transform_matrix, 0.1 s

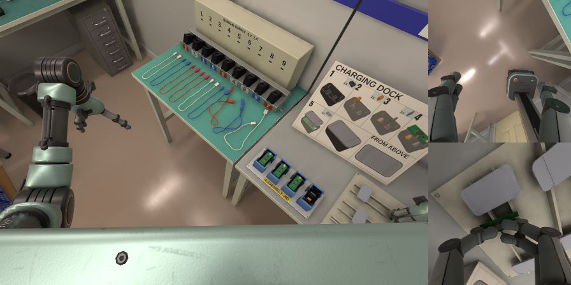R 247 -689 821, 8 6 -99, -33 94 3, 4, tips 0 -12 131, 12 11 132, -12 8 131. L 506 359 1050, 0 0 -100, 0 -100 0, 126, tips 0 75 145, 12 -74 147, -12 -74 147. Base. Camera 118 -2 1645, 47 -1 -88, -1 -100 0
right matrix: -0.942 -0.326 0.082 0.247 -0.322 0.945 0.061 -0.689 -0.098 0.031 -0.995 0.821; gripper: 0.004; thumb: 0.000 -0.012 0.131; index: 0.012 0.011 0.132; middle: -0.012 0.008 0.131
left matrix: 1.000 0.000 -0.002 0.506 0.000 -1.000 0.000 0.359 -0.002 0.000 -1.000 1.050; gripper: 0.126; thumb: 0.000 0.075 0.145; index: 0.012 -0.074 0.147; middle: -0.012 -0.074 0.147
base: 0.000 0.000 0.000

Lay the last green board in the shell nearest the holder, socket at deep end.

right matrix: -0.942 -0.326 0.082 0.247 -0.322 0.945 0.062 -0.689 -0.098 0.032 -0.995 0.821; gripper: 0.002; thumb: 0.000 -0.011 0.129; index: 0.012 0.008 0.130; middle: -0.012 0.008 0.130
left matrix: 1.000 0.000 -0.003 0.506 0.000 -1.000 0.000 0.359 -0.003 0.000 -1.000 1.050
